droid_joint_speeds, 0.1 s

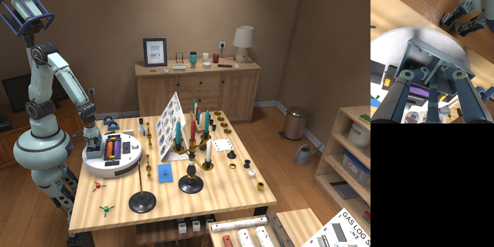R joints 38 14 128 9 38 -134, 292 -207 119, -1 8 -100, 1 100 8, 8, tips 0 -8 147, 10 9 148, -10 9 148. Torso joints 319. Base. Camera 557 -1543 1080, 17 83 -53, 98 -19 2

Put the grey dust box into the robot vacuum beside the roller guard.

[0.00, 0.06, 0.02, 0.02, -0.08, -0.02, 1.00, 0.000, 0.000, 0.000, 0.000, 0.000, 0.000, 0.000, 0.000, 0.000, 0.000, 0.000, 0.000, 0.00]
